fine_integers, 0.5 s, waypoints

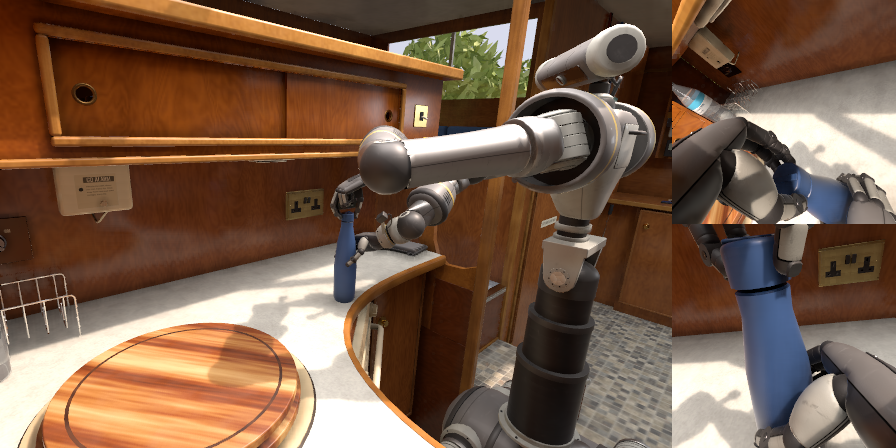R 479 320 998, 20 72 -67, 97 -26 0, 47, tips 13 10 104, 18 68 105, 4 71 105, -10 72 102, -23 67 92. L 479 314 1122, 0 0 -100, -61 -79 0, 26, tips 12 -19 104, 20 -57 105, 4 -58 105, -8 -36 47, -18 -35 43. Camera -211 991 1345, 71 -66 -25, -67 -74 4
47923,32006,99799,-19789,-15182,-8826,4738,1307,953,10433,1813,6795,10508,378,7107,10488,-1038,7195,10236,-2341,6663,9194,47945,31423,112213,29727,-10050,-35,2594,1197,-1890,10447,1975,-5714,10519,425,-5772,10512,-829,-3562,4689,-1839,-3488,4265

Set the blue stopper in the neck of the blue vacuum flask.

47883,32003,99796,-19794,-15171,-8833,3275,1341,4018,9655,1700,5233,10242,424,6116,10329,-993,6747,10225,-2335,6647,9195,47739,31478,111978,21486,-22882,33,1110,1389,-5097,9146,1778,-4018,9920,430,-4234,9870,-835,-3578,4667,-1787,-3414,4349
